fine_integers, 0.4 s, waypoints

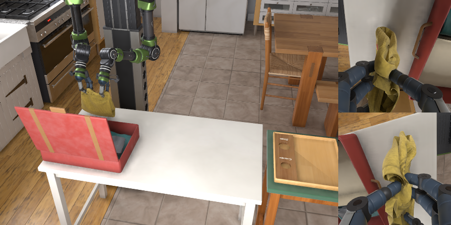R 431 -41 182, 5 16 -99, -99 13 -3, 2, tips 0 2 142, 12 22 144, -12 20 147. L 444 64 181, 6 -15 -99, 99 11 4, 5, tips 0 -2 142, 12 -27 145, -12 -21 146. Base. Camera 2033 859 1232, -80 -21 -56, -24 97 -1
43134,-4067,18247,-19826,22489,1272,201,0,194,14159,1152,2234,14412,-1152,1975,14661,44430,6384,18074,20058,22227,-1169,464,0,-207,14159,1151,-2654,14534,-1152,-2109,14638,0,0,0

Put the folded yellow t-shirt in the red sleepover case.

43124,-4292,18245,-19810,22489,1277,0,0,2297,12656,1151,721,13894,-1151,-759,13469,44436,6173,18100,20055,22235,-1147,0,0,-2338,12679,1152,-841,13979,-1152,571,13541,0,32,1
